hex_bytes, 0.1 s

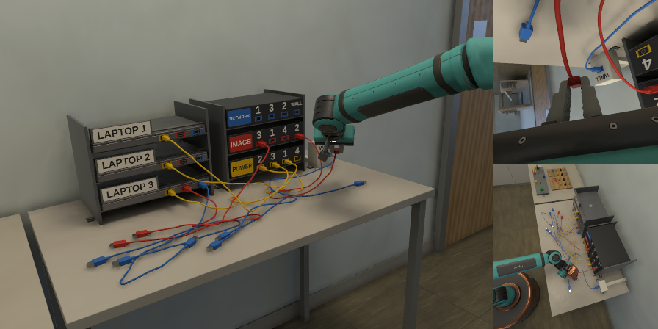R 261 351 1253, 24 63 74, -95 1 30, 16. Camera 471, -1 30 96, 100 5 0

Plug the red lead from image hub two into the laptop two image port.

80292A72675A7FD77BFFF
